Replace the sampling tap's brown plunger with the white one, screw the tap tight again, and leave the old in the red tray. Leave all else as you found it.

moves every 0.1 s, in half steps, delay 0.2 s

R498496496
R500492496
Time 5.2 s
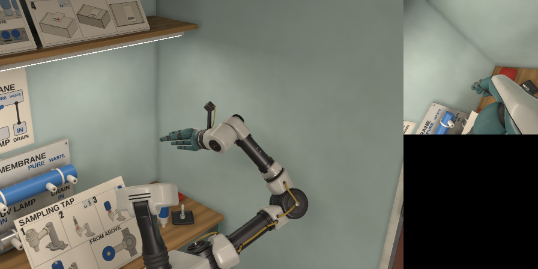C524 R474667610403521514520530593096t515488623i521606624m504606625r487607622l472604602e571704571

R501486494e499498506
R503476494e501490508
R503466494502500500500e503480508
R503460494e503470506
R501452494e506458503
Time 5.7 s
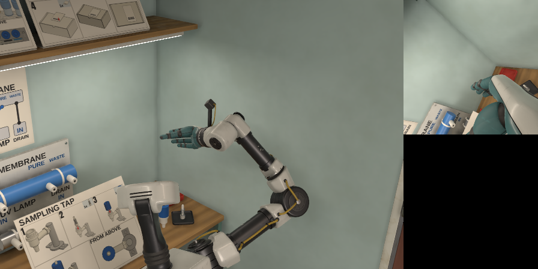C524 R474664610403521514520530593096t515488623i521606624m504606625r487607622l472604602e572702570

R501444494e508448499
R498440496500500502500e509438493
R498440496e509438487
R498448498e507446491
R498454498e506456499
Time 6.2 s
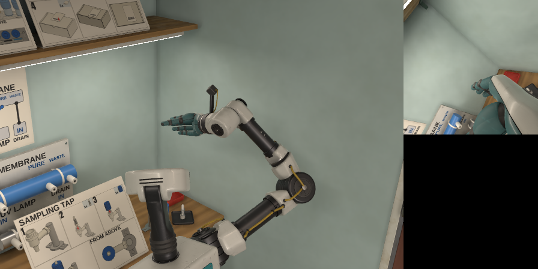C524 R475652609403520514519530594096t515488623i521606624m504606625r487607622l472604602e574688567

R498456498e506458503
R498456498e506458503
R498458498e506458503
R496458498e504460502
R496458498e504458502
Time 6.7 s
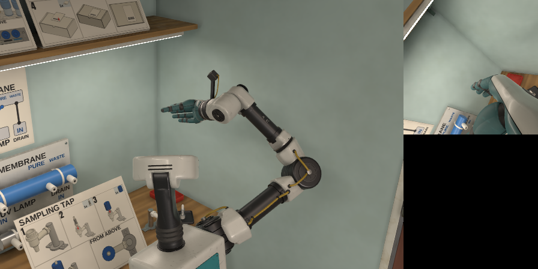C524 R475641609403520514519530594096t515488623i521606624m504606625r487607622l472604602e576674564

R496456498e504458502
R498454498e504454498
R498456500e504456500
R496458500e504460500
R496462500e504462504
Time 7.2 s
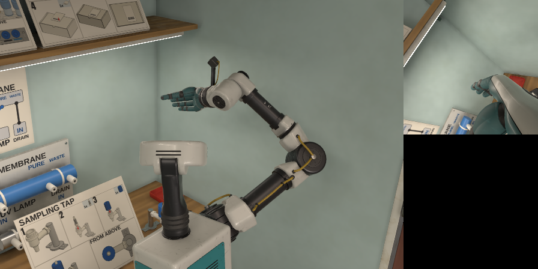C524 R475630609403520514519530594096t515488623i521606624m504606625r487607622l472604602e578661562

R496460498e504462502
R496458498e504460502
R496456500e504458500
R496460500500500498500e502462504
R496458500e502460504
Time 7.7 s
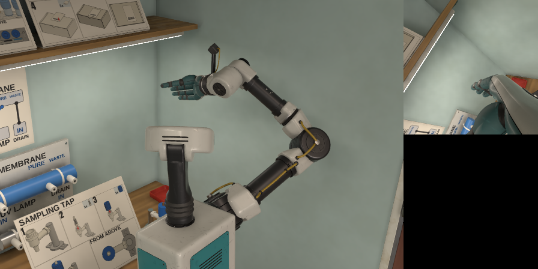C524 R475621609403520514519530594096t515488623i521606624m504606625r487607622l472604602e579649561

R496458500e503460506
R494456499e502458504
R494456499e502458504
R494454499e502458502
R494456499e502462504
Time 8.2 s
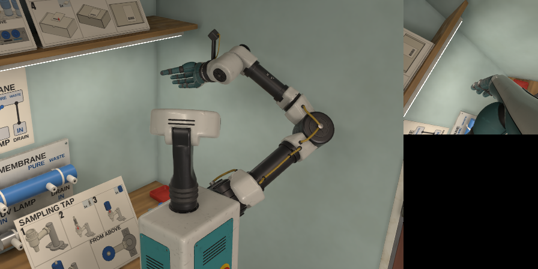C524 R475611609403520514519530594096t515488623i521606624m504606625r487607622l472604602e580636560

R494458499e501464506
R496458500e501464508
R496458500e501466508
R494458499e501464506
R494460499e501464506
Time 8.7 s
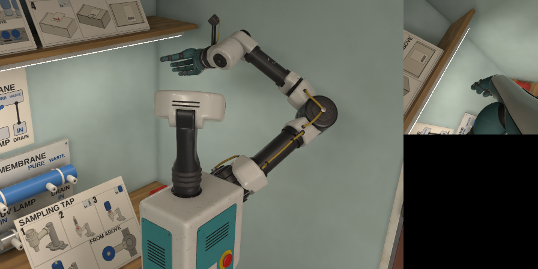C524 R475600609403520514519530594096t515488623i521606624m504606625r487607622l472604602e580624559

R494462499e501468508
R496466500e501476514
R494472499e502484520
R494480499e500492518
R496488500e501498514
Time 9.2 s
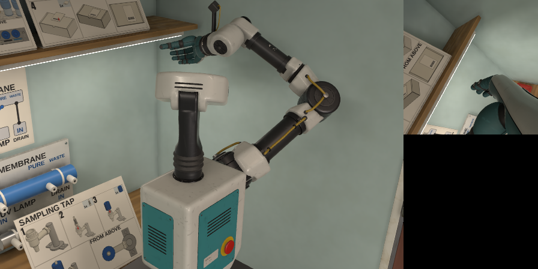C524 R474591610403521514520530594096t515488623i521606624m504606625r487607622l472604602e580614558

Re499506508
hold
hold
hold
hold
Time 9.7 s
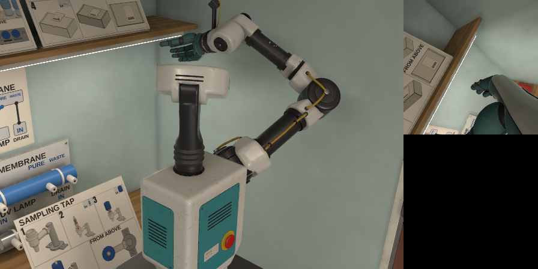C524 R474590610403521514520530594096t515488623i521606624m504606625r487607622l472604602e580612560

R494496499
Ri501500500r500487501l500497502
Ri502500500m501500500r500460494l502476507
Ri502500500m502500500r502440468l506444494
Rm502500500r503451451l507440465
Rr503477455l504464454
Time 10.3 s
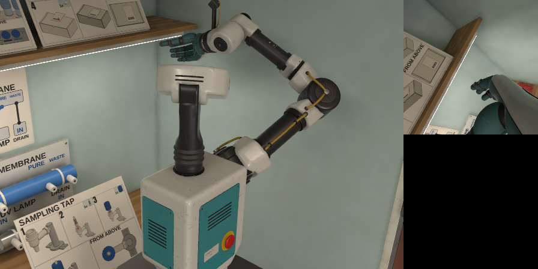C524 R474590610403520514519530594096t515488623i522605624m504606625r487588622l472596606e580612560

Rl501493468
Rr500500492l500501487
Rr500501497l501501495
R494496499498500500500
R492496497498498502500r500500499
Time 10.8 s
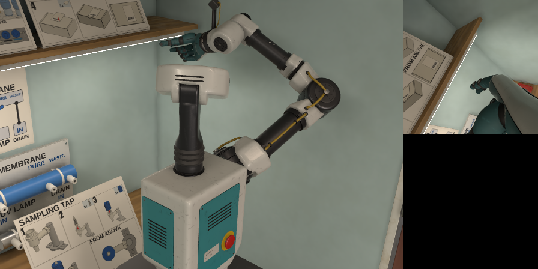C524 R474590610403520514519530594096t515488623i523606624m506606625r490540568l478539563e580612560

R486498495496496504500
R479500492495494508500
R473502489491490511500
R467504487489488515500
R461504482486484519500
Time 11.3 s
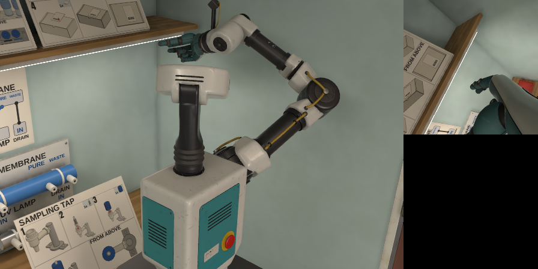C524 R473590609402518511516533593096t515488623i523606624m506606625r490540566l479539560e580612561

R458504480484482521500
R454504476480480524500
R452502472475478528500
R453500468471476530500
R453498466467474533500
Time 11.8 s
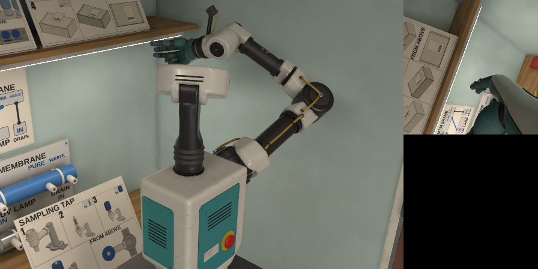C524 R464591604400502496497546589096t515488623i523606624m506606625r490540566l479539560e578618568

R455494464465474535500
R457492462460472539500
R463486463456470540500
R467484465450468540500e455586550
R473480469446468541500e454584544
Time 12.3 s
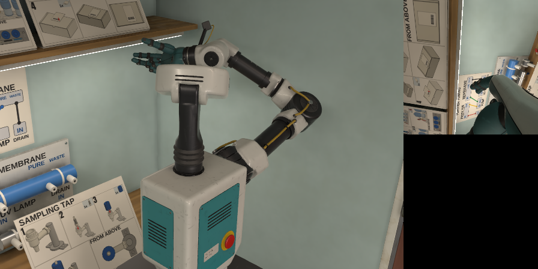C524 R454590595407469479463563568096t515488623i523606624m506606625r490540566l479539560e572630578

R478478472442468543500e450588538
R484480476440468543500e447592533
R491478485436466542500e443592527
R496478496432464544500
R502482504428464544500
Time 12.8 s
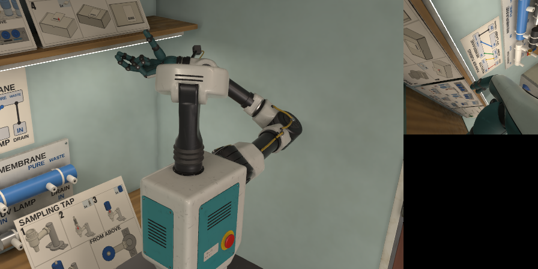C524 R450585588433428482426564521096t515488623i523606624m506606625r490540566l479539560e562650588

R505490512426464541500
R508496521424464539500
R509504529422462539500
R509514535420462539500
R506526541418462539500
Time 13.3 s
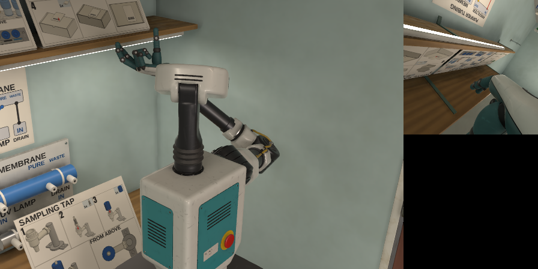C524 R454582592465409520411527464096t515488623i523606624m506606625r490540566l479539560e547673590

R504536545418462539500
R500546546418462539500
R494556544418462537500
R490566539419462535500
R485574533421464533500
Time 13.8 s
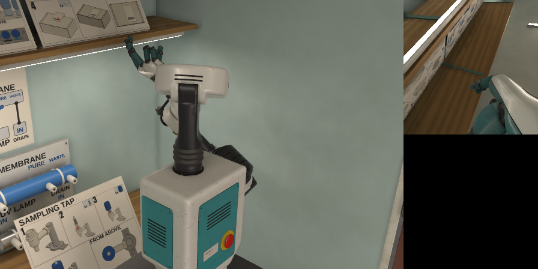C524 R457591605477432570431461440096t515488623i523606624m506606625r490540566l479539560e529696583

R482580526421464533500
R474584520423464531500
R471588513425466529500
R465604509421468527500
R459638510412470522500
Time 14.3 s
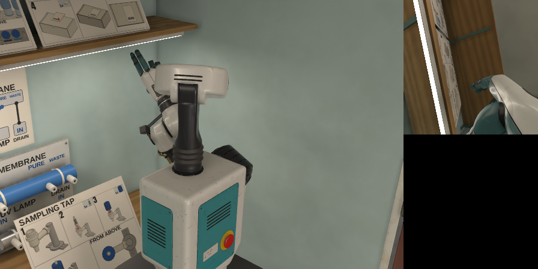C524 R453613615462483591467411469096t515488623i523606624m506606625r490540566l479539560e512712567

R459680514407478512500
R472698516414490500500
R491696511424500491500
R505682507437506486500
R516668499445510485500
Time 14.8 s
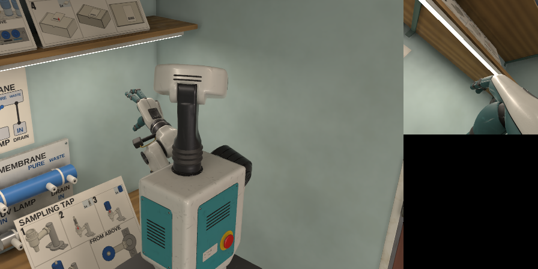C524 R444653619443538572483408535096t515488623i523606624m506606625r490540566l479539560e508723546

R525652492451512486500
R530640485453514488500
R532626481459514488500
R534612479463514489500
R534598479469512489500
